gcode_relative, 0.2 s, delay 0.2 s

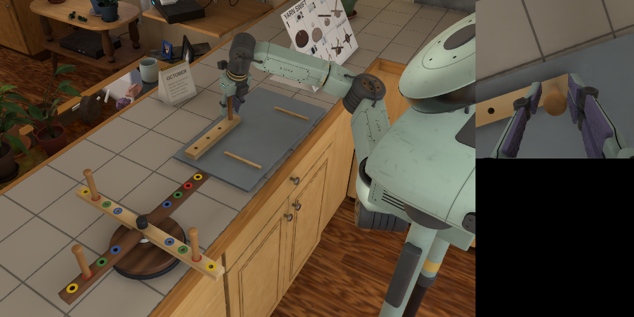R 818 -128 75, 31 -6 -95, -21 -98 0, 38. Base. Camera -13 738 869, 52 -56 -64, -75 -66 -3

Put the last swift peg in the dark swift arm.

G4 P0
